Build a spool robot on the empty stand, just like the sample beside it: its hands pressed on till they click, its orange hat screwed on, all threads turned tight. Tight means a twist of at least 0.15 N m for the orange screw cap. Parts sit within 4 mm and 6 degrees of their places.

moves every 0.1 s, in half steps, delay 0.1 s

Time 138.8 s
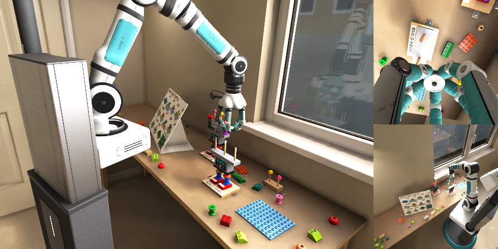C521 R547590486501600501600500492023t500479645i518494645m511515643r489515645l480493645e467468457

R486500474
R496500492
hold
hold
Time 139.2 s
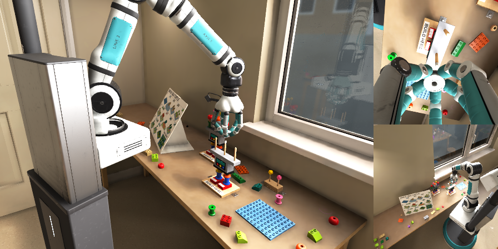C521 R542590476500600500600500497023t500479645i518494645m511515643r489515645l480493645e464467455

R499504502
R497512505
R497520505
R499522504
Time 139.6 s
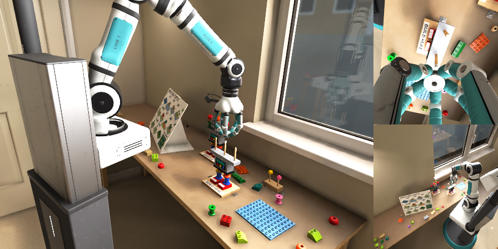C521 R542591477500600500600500497023t500479645i518494645m511515643r489515645l480493645e465467455

R499520502502500501500
R497518501
R498514499
R498510499
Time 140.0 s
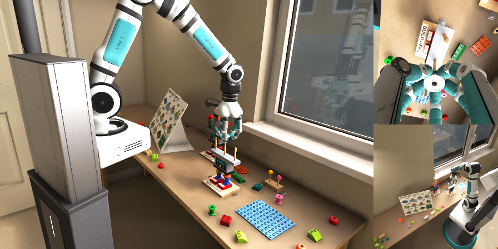C521 R542596478499600501600501497023t500479645i518494645m511515643r489515645l480493645e468468456

R498508499
R498508499
hold
hold
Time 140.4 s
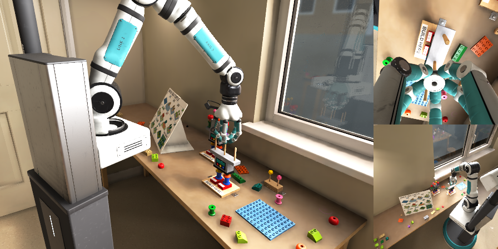C521 R542599478499600501600501497023t500479645i518494645m511515643r489515645l480493645e469469457

Ri480505489r511484490l519504489
hold
R498502499
R498512499
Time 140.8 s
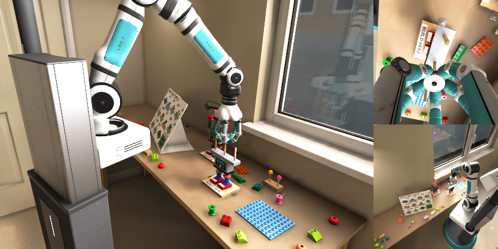C521 R542599478499600501600501497023t500478645i518494645m511515643r488515645l480493645e469469457

R499526497
R499546497
R498560499
R498550499
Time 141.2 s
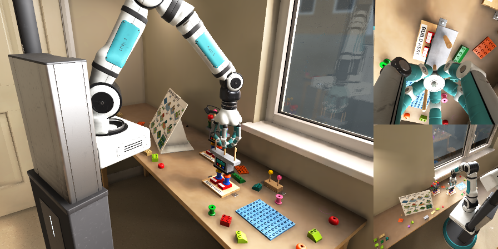C521 R542605478499600501600501497023t500478645i518494645m511515643r488515645l480493645e473471458

R498530499
R498512499
hold
hold
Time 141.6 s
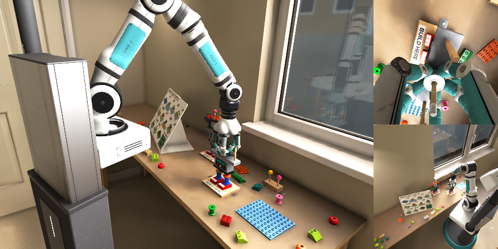C521 R542612478499600501600501497023t500478645i518494645m511514643r488514645l480493645e478474459

Rt500510495i485504492m493490494r509489493l515504492
R498504499t500503499i495501498m498497498r503496498l505501498
Rt500499500i501500500m500501500r499500500l499500500
hold
Rt500499500m500501500r500501500
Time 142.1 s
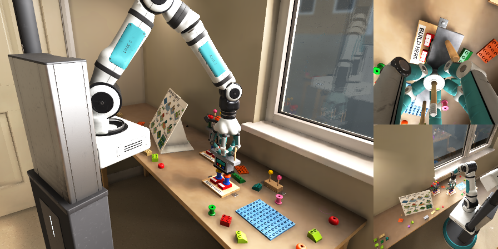C521 R542612478499600501600501497024t500478645i518493646m511515644r488515645l479492645e478474459

Ri501500500m501500500r500501500l499500500
Rt500497500i503499500m502502500r498503500l497499500
Rt500496500i504499500m502502500r498504500
Rt500496500r497504501l496498500
R497500498i503499501m500500499r498503501l497499501
R497484498t500492501i509497502m503504501r494508502l492497502
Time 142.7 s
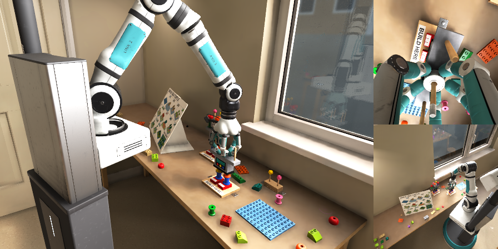C521 R542613478499600501600501497030t500475645i521493645m513518644r487517644l477492644e478474459

R498460499t500488501i516495502m506509502r490514502l488496502
R498434499t500492501i512496501m507510503r493511501l491498501
R498420496500498500500t500497501i506498500r497506500l496499500
R493430481500488500500i501500500m503504501r500501500
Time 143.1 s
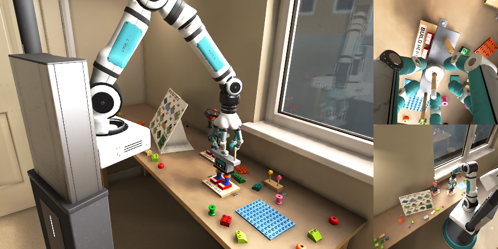C521 R542605478499600501600501497052t500464646i533489647m518524645r479528646l467488646e473471458

R486452459500472500500
R478482435500456500500
R472508419500444500500m501501500
R470526415500438500500
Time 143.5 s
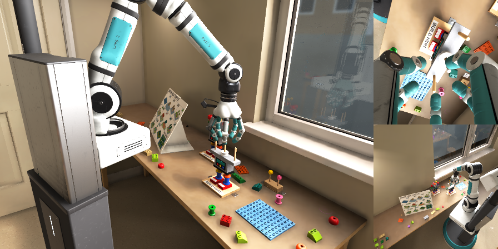C521 R540594472500600501599500512055t500464646i534489647m521528646r479529646l466489646e463466453

R472534419500434500500
R473538425498430499500
R474542427498430499500
R475548433498430499500
